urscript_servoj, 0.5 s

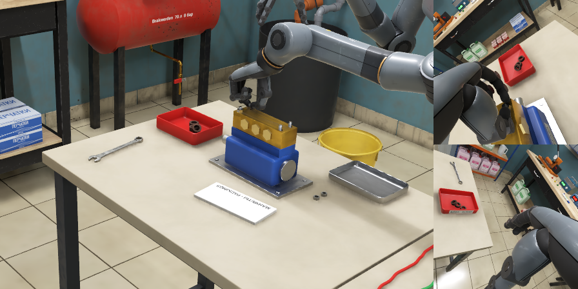R joints 9 10 -18 135 -2 -106 22, 479 -174 263, 0 0 -100, 100 0 0, 96, tips 17 -13 122, 29 106 123, 6 107 125, -18 107 121. L joints 27 56 -43 112 50 -55 15, 567 164 141, -1 1 -100, -80 60 1, 0, tips 17 -34 107, 25 -57 109, 6 -44 70, -13 -41 62. Torso joints 739. Base. Camera 634 1745 787, 0 -90 -43, -100 -3 5
servoj([0.1630, 0.1676, -0.3062, 2.3566, -0.0266, -1.8501, 0.3815]) # right
rq_move(0) # right
set_thumb([0.017, -0.013, 0.122]) # right
set_index([0.029, 0.106, 0.123]) # right
set_middle([0.006, 0.107, 0.125]) # right
set_ring([-0.018, 0.107, 0.121]) # right
servoj([0.4799, 0.9832, -0.7445, 1.9585, 0.8792, -0.9543, 0.2694]) # left
rq_move(254) # left
set_thumb([0.017, -0.034, 0.107]) # left
set_index([0.025, -0.057, 0.109]) # left
set_middle([0.006, -0.044, 0.070]) # left
set_ring([-0.013, -0.041, 0.062]) # left
set_torso([0.739])
set_base([0.000, 0.000, 0.0000])

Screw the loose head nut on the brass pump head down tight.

servoj([0.1652, 0.1674, -0.3066, 2.3546, -0.0266, -1.8512, 0.3819]) # right
servoj([0.7364, 0.9201, -0.7703, 1.6045, 1.6789, -1.1992, -0.9754]) # left
rq_move(255) # left
set_thumb([0.017, -0.033, 0.107]) # left
set_index([0.025, -0.058, 0.109]) # left
set_middle([0.006, -0.044, 0.069]) # left
set_ring([-0.013, -0.041, 0.061]) # left
